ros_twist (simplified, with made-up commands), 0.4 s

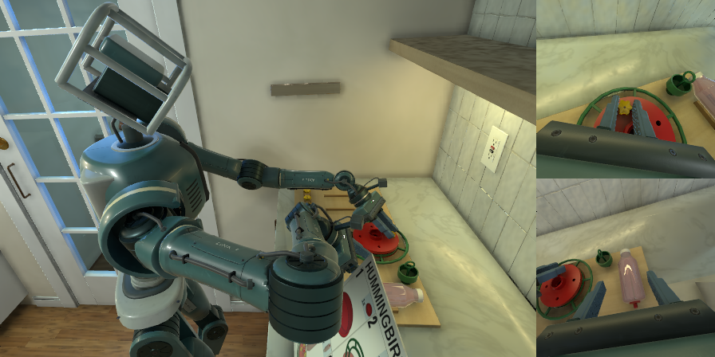R 485 -266 136, 69 -26 -67, -37 -93 -1, 72. L 674 -111 63, 45 -63 -63, -81 -58 0, 24. Base. Camera 134 -697 687, 23 83 -50, 95 -30 -6

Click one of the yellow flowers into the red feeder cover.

right_twist: {linear: {x: 0.000, y: 0.000, z: 0.000}, angular: {x: 0.00, y: 0.00, z: 0.00}}
right_gripper: {position: 0.072}
left_twist: {linear: {x: 0.000, y: 0.002, z: 0.057}, angular: {x: -0.06, y: -0.06, z: -0.01}}
left_gripper: {position: 0.013}
cmd_vel: {linear: {x: 0.000, y: 0.000}, angular: {z: 0.000}}
